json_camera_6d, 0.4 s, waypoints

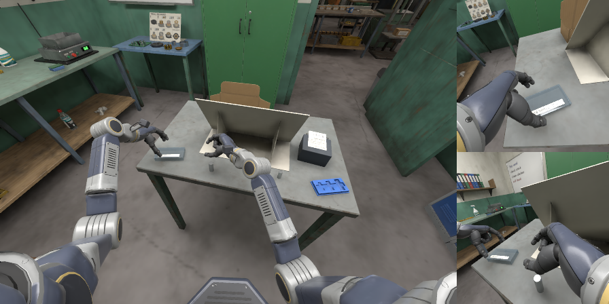R -81 -17 669, -80 21 56, 6 -90 43, 23, tips 15 20 124, 15 73 125, 6 44 74, -10 40 66, -21 39 60. L -294 -27 748, 38 63 68, 3 73 -69, 84, tips 15 3 124, 24 -96 125, 6 -96 126, -10 -40 66, -21 -39 60. Base. Camera 594, 0 -69 -73
{"right": {"position": [-0.081, -0.017, 0.669], "rotation": [-0.596, -0.378, -0.709, 0.064, -0.902, 0.427], "gripper": 0.023, "thumb": [0.015, 0.020, 0.124], "index": [0.015, 0.073, 0.125], "middle": [0.006, 0.044, 0.074], "ring": [-0.010, 0.040, 0.066], "little": [-0.021, 0.039, 0.060]}, "left": {"position": [-0.294, -0.027, 0.748], "rotation": [0.926, -0.279, -0.253, 0.031, 0.726, -0.687], "gripper": 0.084, "thumb": [0.015, 0.003, 0.124], "index": [0.024, -0.096, 0.125], "middle": [0.006, -0.096, 0.126], "ring": [-0.010, -0.040, 0.066], "little": [-0.021, -0.039, 0.060]}, "base": [0.000, 0.000, 0.000]}

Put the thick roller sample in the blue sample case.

{"right": {"position": [-0.032, 0.042, 0.700], "rotation": [-0.587, -0.520, -0.621, -0.076, -0.728, 0.681], "gripper": 0.023, "thumb": [0.015, 0.020, 0.124], "index": [0.015, 0.073, 0.125], "middle": [0.006, 0.044, 0.075], "ring": [-0.010, 0.041, 0.066], "little": [-0.022, 0.040, 0.060]}, "left": {"position": [-0.292, -0.024, 0.752], "rotation": [0.926, -0.279, -0.253, 0.031, 0.726, -0.687], "gripper": 0.084, "thumb": [0.015, 0.002, 0.124], "index": [0.024, -0.096, 0.125], "middle": [0.006, -0.097, 0.125], "ring": [-0.010, -0.040, 0.066], "little": [-0.021, -0.039, 0.059]}, "base": [0.000, 0.000, 0.000]}
